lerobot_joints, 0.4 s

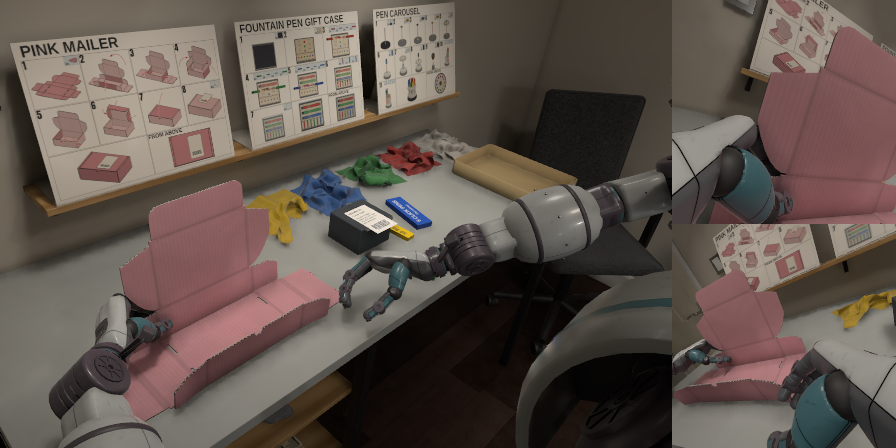R joints 76 69 -87 115 41 -5 90, 607 -159 59, -2 82 -57, 100 3 0, 40, tips 21 28 153, 30 88 155, 6 89 155. L joints 47 32 -24 84 84 -34 8, 827 152 47, 15 -82 -55, -97 -2 -23, 0, tips 18 -47 152, 26 -66 154, 4 -61 153. Torso joints 476. Base. Camera 109 525 763, 55 -65 -52, -72 -69 10
{"right_j1.pos": 75.6, "right_j2.pos": 69.4, "right_j3.pos": -87.2, "right_j4.pos": 115.1, "right_j5.pos": 40.5, "right_j6.pos": -4.8, "right_j7.pos": 90.4, "right_grip.pos": 34, "right_thumb_x.pos": 21.0, "right_thumb_y.pos": 28.0, "right_thumb_z.pos": 153.1, "right_index_x.pos": 29.7, "right_index_y.pos": 88.3, "right_index_z.pos": 154.7, "right_middle_x.pos": 5.9, "right_middle_y.pos": 88.6, "right_middle_z.pos": 154.6, "left_j1.pos": 46.9, "left_j2.pos": 31.7, "left_j3.pos": -23.7, "left_j4.pos": 84.4, "left_j5.pos": 84.1, "left_j6.pos": -34.1, "left_j7.pos": 7.6, "left_grip.pos": 0, "left_thumb_x.pos": 18.4, "left_thumb_y.pos": -46.9, "left_thumb_z.pos": 152.0, "left_index_x.pos": 25.8, "left_index_y.pos": -66.4, "left_index_z.pos": 153.6, "left_middle_x.pos": 4.3, "left_middle_y.pos": -61.4, "left_middle_z.pos": 153.0, "t1.pos": 476.0, "forward.pos": 0.0, "left.pos": 0.0, "turn_left.pos": 0.0}

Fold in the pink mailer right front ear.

{"right_j1.pos": 76.1, "right_j2.pos": 69.4, "right_j3.pos": -87.7, "right_j4.pos": 114.9, "right_j5.pos": 40.7, "right_j6.pos": -4.6, "right_j7.pos": 90.2, "right_grip.pos": 34, "right_thumb_x.pos": 21.2, "right_thumb_y.pos": 28.1, "right_thumb_z.pos": 153.1, "right_index_x.pos": 29.7, "right_index_y.pos": 88.0, "right_index_z.pos": 154.7, "right_middle_x.pos": 5.9, "right_middle_y.pos": 88.2, "right_middle_z.pos": 154.6, "left_j1.pos": 46.8, "left_j2.pos": 31.6, "left_j3.pos": -23.7, "left_j4.pos": 84.2, "left_j5.pos": 84.3, "left_j6.pos": -34.0, "left_j7.pos": 6.8, "left_grip.pos": 0, "left_thumb_x.pos": 17.4, "left_thumb_y.pos": -72.7, "left_thumb_z.pos": 141.2, "left_index_x.pos": 29.0, "left_index_y.pos": -45.0, "left_index_z.pos": 143.5, "left_middle_x.pos": 6.8, "left_middle_y.pos": -52.5, "left_middle_z.pos": 148.0, "t1.pos": 475.7, "forward.pos": -0.1, "left.pos": -0.1, "turn_left.pos": 0.0}
